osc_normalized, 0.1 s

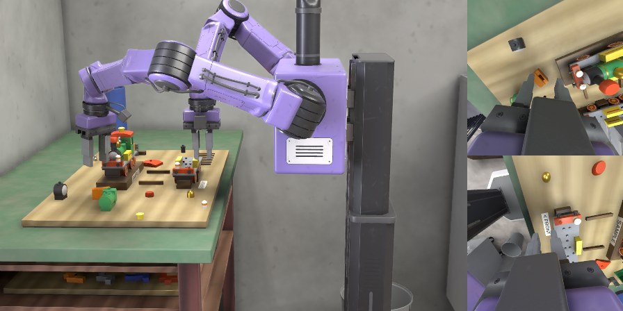R 328 -21 107, 0 -1 -100, 100 4 0, 23. L 592 77 115, 9 -6 -99, -52 -86 0, 43. Base. Camera 53 1684 526, 11 -96 -24, -99 -11 -2

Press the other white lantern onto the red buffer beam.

[-0.023, 0.139, -0.018, 0.000, 0.002, -0.016, 0.51, 0.084, 0.037, -0.017, -0.007, -0.011, 0.120, 0.09, 0.000, 0.000, 0.000]
